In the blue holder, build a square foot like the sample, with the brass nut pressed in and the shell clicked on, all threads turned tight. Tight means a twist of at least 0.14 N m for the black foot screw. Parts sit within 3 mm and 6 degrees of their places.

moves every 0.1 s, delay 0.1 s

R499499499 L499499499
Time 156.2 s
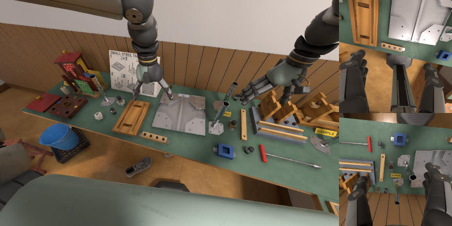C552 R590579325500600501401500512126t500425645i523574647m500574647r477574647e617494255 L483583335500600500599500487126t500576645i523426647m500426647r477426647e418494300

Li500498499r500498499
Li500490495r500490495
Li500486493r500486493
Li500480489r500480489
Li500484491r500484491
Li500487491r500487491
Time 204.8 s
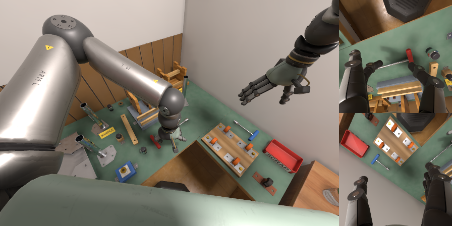C552 R590579325500600501401500512126t500425645i523574647m500574647r477574647e616494255 L496634311497599512402500478058t500538644i523417644m500463646r477433649e440528323

L446504531500503500500r500504501e437503490
L446504532500502500500r500503500e439503485
L445503532500502500500r500503500e441503480
L445503530501503500500r500503500e447505477
L444502530501503500500r500503500e451504474
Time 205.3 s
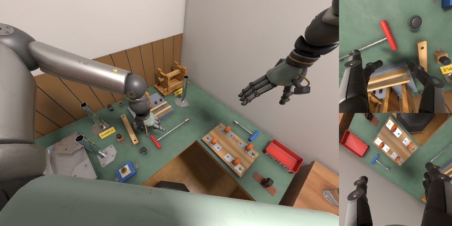C552 R590579325500600501401500512126t500425645i523574647m500574647r477574647e617494254 L468636328498599511401500483057t500538644i523417644m500463646r477439650e408530316

L444501530r500503500
L444500530500502501500r500503500
L443500530500502501500r500503500e465515475
L444500529501502500500r500503500e470516476
L444500530501502500500r500503500
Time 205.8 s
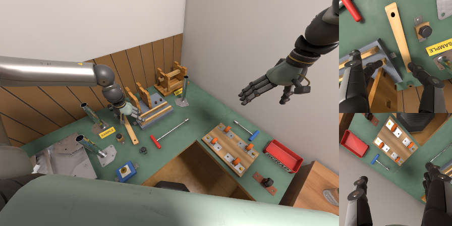C552 R590578325500600501401500512126t500425645i523574647m500574647r477574647e617494254 L437637345499599512401500487057t500538644i523417644m500463646r477443650e384534302

L448499534501503501500r500503500
L454498540500503501500r500503500
L463498549500503501500r500503500
L473498555501504501500r500503500e521505523
L482499557501504501500t500501500r500503500
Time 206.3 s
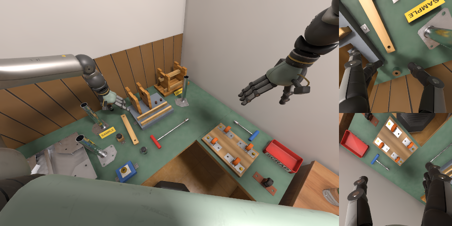C552 R591578325500600501401500512126t500425645i523574647m500574647r477574647e617494255 L413637367500599511400501492057t500538644i523417644m500463646r477447650e379538298

L488499554501503501500
L493503548501503501500r500502499
L495510538501502501500r500502499
L497518521501501501500r500502499
L499522507r500503499
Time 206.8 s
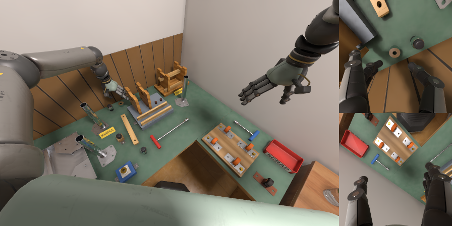C553 R590578325500600501401500512126t500425645i523574647m500574647r477574647e617494254 L407640392500599511400500497058t500538644i523417644m500463646r477451649e396543313

L499514500r500503499
L500504498501500500500i500497498r500504499
Li500498499r500504499
Li500499499r500504499
L500499499r500504499
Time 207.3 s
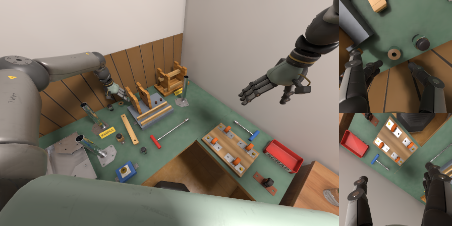C552 R591578325500600501401500512126t500425645i523574647m500574647r477574647e617494254 L407645393500599512400500498058t500538644i523417644m500463646r477456647e399547315

Li500498499
hold
Lt500501500i500499499
Li500503501
hold
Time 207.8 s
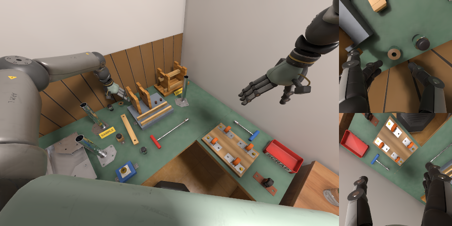C552 R590578325500600501401500512126t500425645i523574647m500574647r477574647e617494254 L407645393500599512400500498058t500539645i523416643m500463646r477459647e399547315

hold
hold
hold
hold
hold
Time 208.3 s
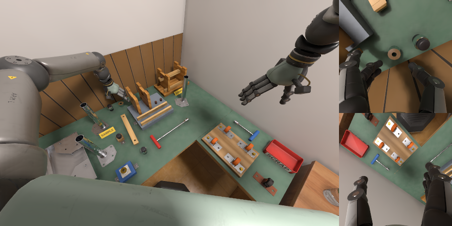C552 R590578325500600501401500512126t500425645i523574647m500574647r477574647e617494254 L407645393500599512400500498059t500539645i523419644m500463646r477459647e399547315

hold
hold
L501499499
L502499499
hold
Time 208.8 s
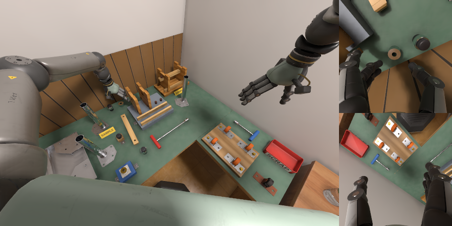C552 R590578325500600501401500512126t500425645i523574647m500574647r477574647e617494254 L407645393500599512400500498059t500539645i523419644m500463646r477459647e399547315

hold
hold
Li500500499
Li500504502
Li500509504
Li500509504
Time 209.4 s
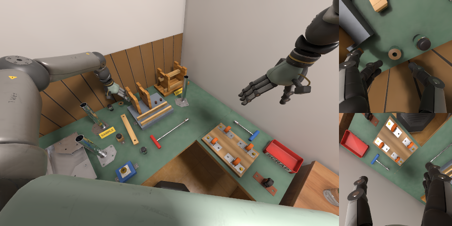C552 R590578325500600501401500512126t500425645i523574647m500574647r477574647e617494254 L407645393500599512400500498059t500539645i523420644m500463646r477459647e399547315

Li500508503
Li500505502
Li500505501
Li500504501
hold
Li500504501
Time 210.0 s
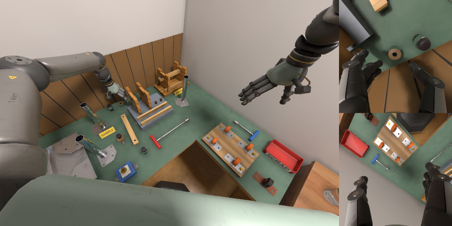C552 R590578325500600501401500512126t500425645i523574647m500574647r477574647e617494254 L407645393500599512400500498059t500539645i523434649m500463646r477459647e399547315

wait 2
L502509499i500503500
L503520499
L503525498i500502500
L502522499i500503500
L501517499i500503500
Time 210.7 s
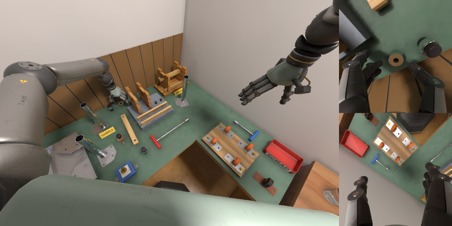C552 R590578325500600501401500512126t500425645i523574647m500574647r477574647e617494254 L408654393500599512400500498059t500539645i523438650m500463646r477459647e401551316

L500512499i500503500
L500506498i500503500
Li500503500
L500499499i500503500
Li500504500
Lt500490500m500506500
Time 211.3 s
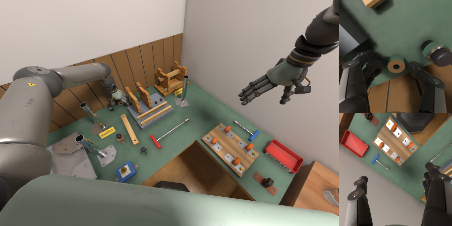C552 R590578325500600501401500512126t500425645i523574647m500574647r477574647e617494254 L408659393500599512400500498059t500539645i523443650m500463646r477459647e402555316

Lt500495503i500497498m500504502
Lt500495503i500503500
Lt500494502i500504500m500504501
Lt500491500i500506500m500504501
Lt500490500i500505500m500504501
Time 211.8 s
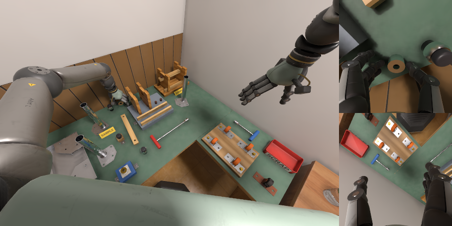C552 R590578325500600501401500512126t500425645i523574647m500574647r477574647e617494254 L408659393500599512400500498047t500532647i523446649m500468648r477459647e402555316

Lt500490500i500506500m500504501
Lt500490499m500505500
Lt500490499i500504500m500506500
Lt500489499i500504499
Lt500489498
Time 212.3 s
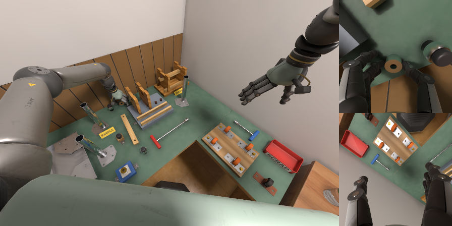C552 R590578325500600501401500512126t500425645i523574647m500574647r477574647e617494254 L408659393500599512400500498035t500522647i523452649m500470649r477459647e402555316

Lt500488497m500508499
Li500502499m500509499
Li500503499
L500498499t500492498m500511499
L500496499
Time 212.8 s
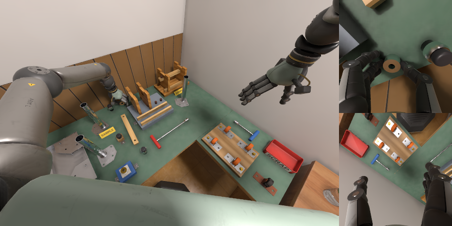C552 R590578325500600501401500512126t500425645i523574647m500574647r477574647e617494254 L408659393500599512400500498034t500518647i523457647m500467650r477459647e402555316

L500493499
L500490498
L500487498
L500485498
L500489499
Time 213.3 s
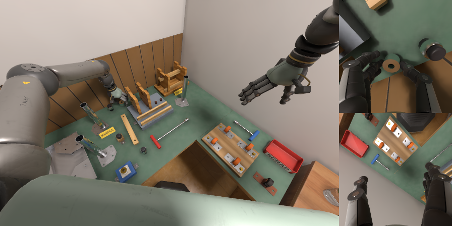C552 R590578325500600501401500512126t500425645i523574647m500574647r477574647e617494254 L408654393500599512400500498034t500518647i523458647m500466651r477459647e401553316

hold
L501499499
hold
L500497498
L500485497e499490500
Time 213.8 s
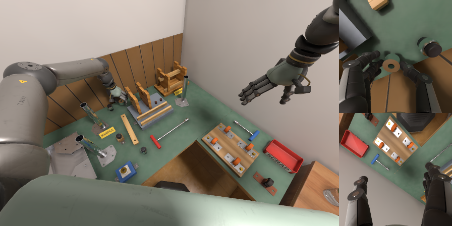C552 R590578325500600501401500512126t500425645i523574647m500574647r477574647e617494254 L408653393500599512400500498034t500518647i523458647m500466651r477459647e400551316

L501473494e493482496
L503467481500498500500e481478487
L505471466500497500500e471479479
L508481456500497499500
L511493451499497499500
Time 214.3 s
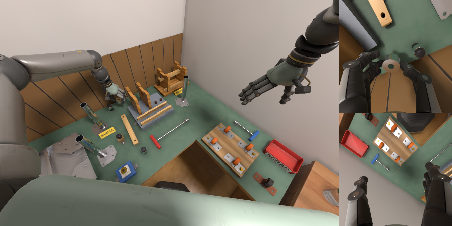C552 R590578325500600501401500512126t500425645i523574647m500574647r477574647e617494254 L410640383499599513400500495034t500518647i523458647m500466651r477459647e391542309

L516499450499497500500
L522500454
L527499457
L530498458
L531498457e497498496
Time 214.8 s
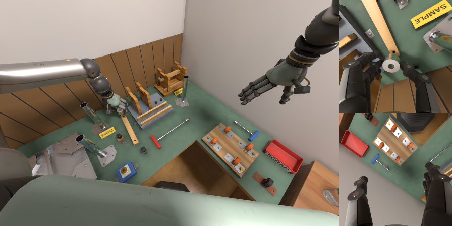C552 R591578325500600501401500512126t500425645i523574647m500574647r477574647e617494255 L421639359498599513400499492034t500518647i523458647m500466651r477459647e378542298

L529498456499499499500e498497497
L525497456499498499500e496499496
L522496456500498499500e498499497
L520496459500497499500
L516496466
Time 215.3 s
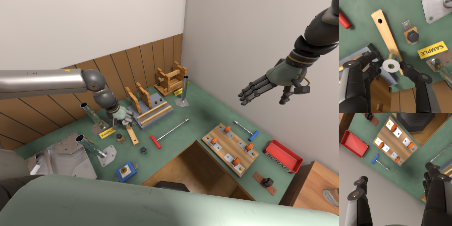C552 R591579325500600501401500512126t500425645i523574647m500574647r477574647e617494255 L434638336499599513401500489034t500518647i523458647m500466651r477459647e376541295

L509497480499499500500
hold
L500499499
hold
B499499500
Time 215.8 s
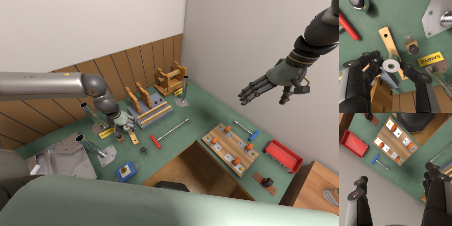C552 R591579325500600501401500512126t500425645i523574647m500574647r477574647e617494255 L438637329499599512401500488034t500518647i523458647m500466651r477459647e376541295

B494495504
B483487511
B471477518
B462470523
B457465527
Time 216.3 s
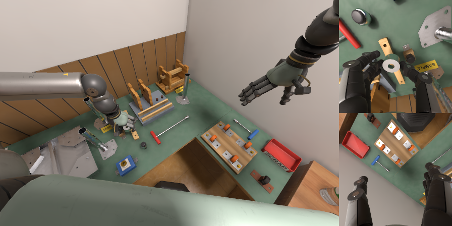C553 R591579324500600500401500512126t500425645i523574647m500574647r477574647e619494252 L438638328499599511401500487034t500518647i523458647m500466651r477459647e377540292

B454463529
B456465527
B461469525
B470476519
B481484513
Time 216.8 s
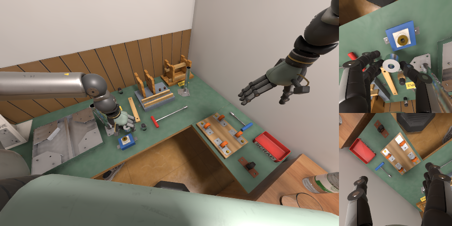C552 R590579326500600501401500512126t500425645i523574647m500574647r477574647e616494257 L437637330498599512401500488034t500518647i523458647m500466651r477459647e375541299

B493494505
hold
hold
hold
hold
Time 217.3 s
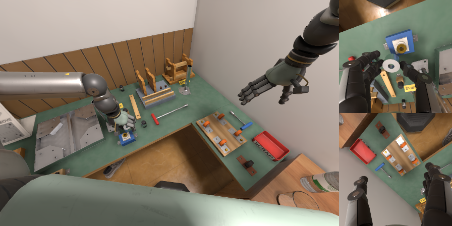C553 R591579325500600500401500512126t500425645i523574647m500574647r477574647e617494254 L438638329499599512401500487034t500518647i523458647m500466651r477459647e376541294

hold
hold
hold
hold
hold
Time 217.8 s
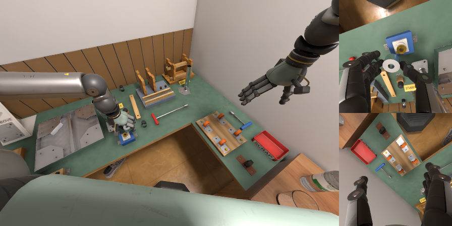C552 R590579325500600501401500512126t500425645i523574647m500574647r477574647e617494255 L438637329499599512401500488034t500518647i523458647m500466651r477459647e376541295

L495501494500498499500
L491503489501495498500
L489506487501494497500
L490508489501495497500
L492509492501495497500
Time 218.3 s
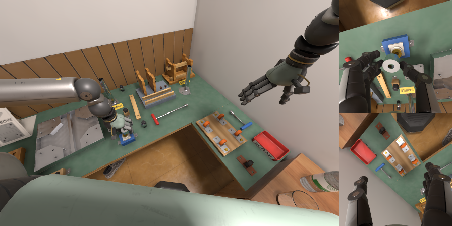C552 R590579325500600501401500512126t500425645i523574647m500574647r477574647e617494255 L434639326500599513402503482034t500518647i523458647m500466651r477459647e371543290

L495509494501495498500
L498505496500497499500
hold
hold
L500502500501500500500
L501505501
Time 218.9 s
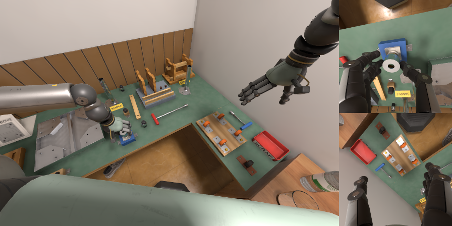C552 R591579325500600501401500512126t500425645i523574647m500574647r477574647e617494255 L432643323503599513403506476034t500518647i523458647m500466651r477459647e368546285

L501505500
L501504499
L500503499
L500503499
L500504499
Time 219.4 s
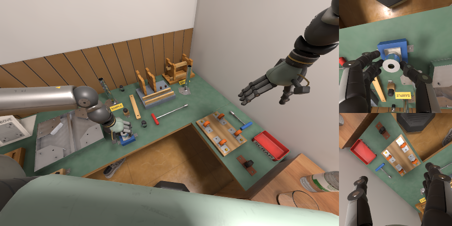C552 R591579325500600501401500512126t500425645i523574647m500574647r477574647e617494255 L432646324503599514403506476034t500518647i523458647m500466651r477459647e369547286

L500504499
L500503499
L500503499
L500503499
L500503499
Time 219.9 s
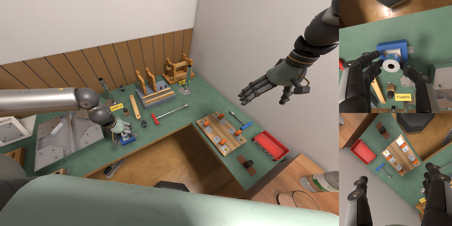C552 R591579325500600501401500512126t500425645i523574647m500574647r477574647e617494255 L432648324503599514403506476034t500518647i523458647m500466651r477459647e369548287

hold
hold
hold
L501500500500500501500t500497499m500506499
Lt500501500m500501500
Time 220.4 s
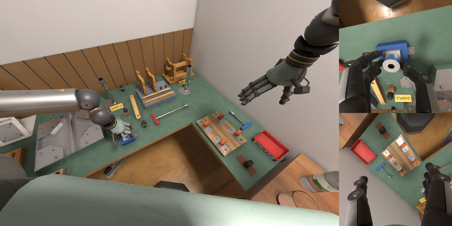C552 R591579325500600501401500512126t500425645i523574647m500574647r477574647e617494255 L432649324503599514403506476034t500518647i523458647m500466651r477459647e369548287

L502500500500500501500m500499500
L502500500500500501500t500501500m500499500
L503500500500500502500t500501500m500499500
L503500500499500502500i500496500r500496501
L503500500t500506498i500471499m500501498r500471500
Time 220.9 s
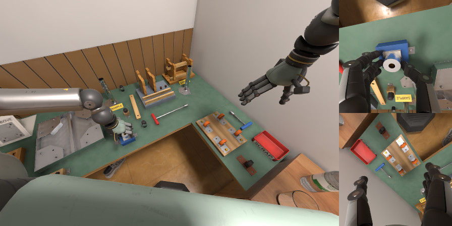C552 R591579325500600501401500512126t500425645i523574647m500574647r477574647e617494255 L433649324500599514403504476037t500520647i523458647m500465651r477459647e371548290

L503500500499500501500t500509497i500464497m500501497r500460497
L503500500499500502500t500513497i500457489m500499497r500462493
L503500500t500514497i500468486m500495498r500467486
L502500500500500501500t500508499i500482491m500496498r500481489
Lt500503500i500485490m500499499r500487491
